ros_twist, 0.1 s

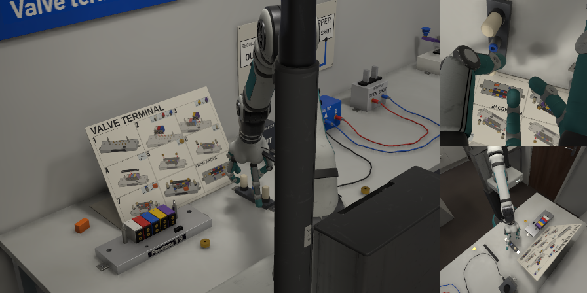R 552 -293 108, 29 -16 -94, 69 72 9, 41, tips 0 -28 147, 109 -35 133, 17 23 147, -17 23 147, -112 -37 129. Base. Camera -527 703 935, 68 -57 -45, -66 -75 -3

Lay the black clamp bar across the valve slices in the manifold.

twist: {linear: {x: -0.080, y: -0.248, z: -0.024}, angular: {x: -0.17, y: 0.56, z: 0.96}}
gripper: {position: 0.035}
thumb: {thumb_x: 0.000, thumb_y: 0.020, thumb_z: -0.014}
index: {index_x: 0.000, index_y: 0.000, index_z: 0.000}
middle: {middle_x: -0.014, middle_y: -0.005, middle_z: -0.008}
ring: {ring_x: 0.000, ring_y: 0.000, ring_z: 0.000}
little: {little_x: 0.000, little_y: 0.000, little_z: 0.000}
cmd_vel: {linear: {x: 0.000, y: 0.000}, angular: {z: 0.00}}
